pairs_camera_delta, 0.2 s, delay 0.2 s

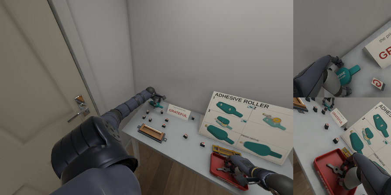R 421 369 524, 0 78 63, 6 -63 78, 17, tips 15 25 124, 15 70 125, 7 43 72, -10 40 63, -21 39 58. L 90 59 913, 0 78 63, -50 55 -67, 72, tips 15 -3 124, 24 -90 125, 7 -90 126, -10 -39 63, -22 -39 56. Camera 1435, 0 -78 -63

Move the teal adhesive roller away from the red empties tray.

R: position x=+0 y=-4 z=-3 grip=-1 thumb thumb_x=+0 thumb_y=+0 thumb_z=+0 index index_x=+0 index_y=+0 index_z=+0 middle middle_x=+0 middle_y=+0 middle_z=+2 ring ring_x=+0 ring_y=+0 ring_z=+3 little little_x=+0 little_y=+0 little_z=+1 | L: position x=+0 y=-6 z=-5 grip=-1 thumb thumb_x=+0 thumb_y=+0 thumb_z=+0 index index_x=+0 index_y=+0 index_z=+0 middle middle_x=+0 middle_y=+0 middle_z=-1 ring ring_x=+0 ring_y=+0 ring_z=+3 little little_x=+0 little_y=+0 little_z=+3
